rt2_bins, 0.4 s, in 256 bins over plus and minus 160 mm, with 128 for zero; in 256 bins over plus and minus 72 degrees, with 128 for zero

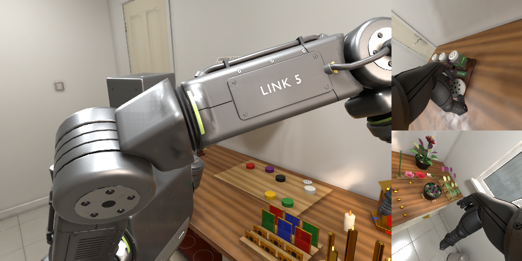R 569 -109 1298, 0 0 -100, 100 0 0, 81, tips 13 -10 103, 18 89 104, 3 90 105, -11 90 102, -24 88 86. L -214 826 960, -1 0 -100, 43 -90 0, 23, tips 13 -14 91, 13 -63 91, 5 -37 55, -8 -34 50, -18 -34 46. Base. Camera 431 -451 1491, -41 86 -29, 91 42 -5

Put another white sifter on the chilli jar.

0 125 130 129 128 128 128 0 128 128 128 128 128 128 128 128 128 128 128 128 128 128 128 125 130 126 128 128 128 230 128 128 128 128 128 128 128 128 128 128 128 128 128 128 128 65 164 126
